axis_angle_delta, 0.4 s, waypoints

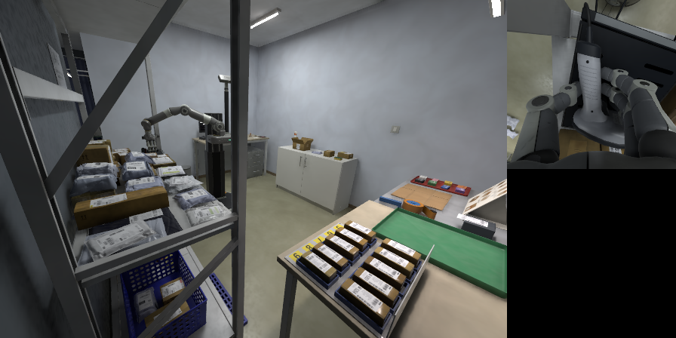R -87 -703 987, 0 0 -100, 97 24 1, 27, tips 0 -26 176, 30 22 180, 0 25 180, -30 48 178. Base. Camera 2101 -795 1434, -80 51 -31, 52 85 3

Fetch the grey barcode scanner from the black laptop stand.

position: 2.3 0.5 6.6; rotation: -0.84 0.20 0.50 0.1; gripper: 1.3; thumb: 0.0 1.5 -0.5; index: 0.0 -1.0 -0.3; middle: 0.0 -1.0 -0.3; ring: 0.0 0.0 0.0
base: 0.0 0.0 0.0
